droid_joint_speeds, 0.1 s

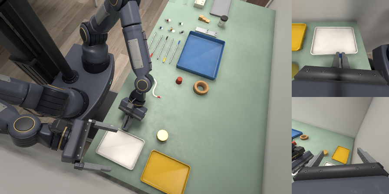R joints 2 -33 -16 132 40 19 90, 384 -311 255, 93 15 -34, 24 -94 24, 110. L joints -33 46 3 99 39 36 82, 369 -187 43, -16 -67 -72, -97 23 0, 7. Torso joints 407. Camera 486 -356 764, -9 42 -90, 95 30 4

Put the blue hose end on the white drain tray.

[0.00, 0.00, 0.00, 0.00, 0.00, 0.00, 0.00, 0.00, -0.32, 0.22, -0.05, -0.35, 0.20, -0.36, 0.47, 1.00, 0.000]
